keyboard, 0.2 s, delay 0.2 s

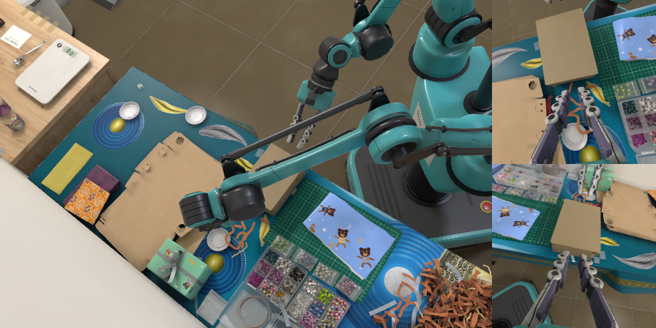R -20 1161 615, -43 71 -56, -80 0 60, 20. L -169 1159 422, 26 91 33, 79 0 -61, 18. Camera 1241, -13 90 42, 99 14 0

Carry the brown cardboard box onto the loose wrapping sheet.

R> a3 f20 s4 L> d3 f21 w4
